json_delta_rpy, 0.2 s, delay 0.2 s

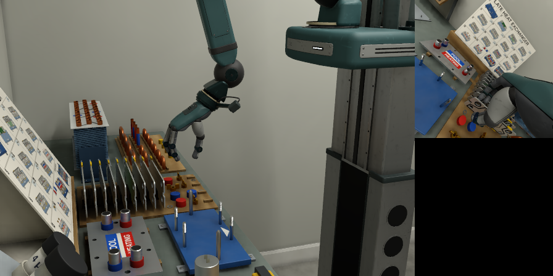R 427 -54 158, 0 -8 -100, 100 -7 1, 33, tips 15 21 125, 21 69 126, 4 70 126. Base. Camera 717 1021 526, -30 -91 -28, -95 31 0

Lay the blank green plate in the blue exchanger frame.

{"arm": {"position": {"x": 30.7, "y": -24.8, "z": 3.6}, "rotation": {"roll": -1.4, "pitch": 0.4, "yaw": 0.1}, "grip": 0.15, "index": {"index_x": 0.0, "index_y": -2.0, "index_z": 0.1}, "middle": {"middle_x": 0.0, "middle_y": -2.3, "middle_z": 0.2}}}
